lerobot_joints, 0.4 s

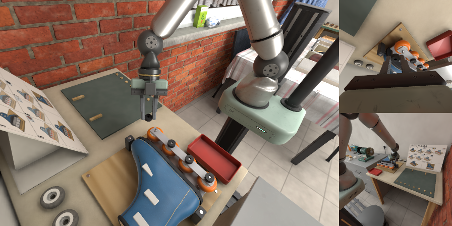R joints 68 36 43 113 7 35 -90, 490 -180 130, 29 37 -88, -80 61 -1, 26. Torso joints 525. Base. Camera 761 102 526, -59 -43 -69, -69 71 14
{"j1.pos": 68.4, "j2.pos": 36.5, "j3.pos": 43.1, "j4.pos": 113.4, "j5.pos": 6.7, "j6.pos": 35.4, "j7.pos": -90.2, "grip.pos": 23, "t1.pos": 524.8, "forward.pos": 0.0, "left.pos": 0.0, "turn_left.pos": 0.0}

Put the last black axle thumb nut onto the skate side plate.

{"j1.pos": 66.2, "j2.pos": 38.2, "j3.pos": 43.9, "j4.pos": 115.9, "j5.pos": 5.0, "j6.pos": 33.7, "j7.pos": -92.2, "grip.pos": 0, "t1.pos": 524.7, "forward.pos": 0.0, "left.pos": 0.2, "turn_left.pos": 0.0}
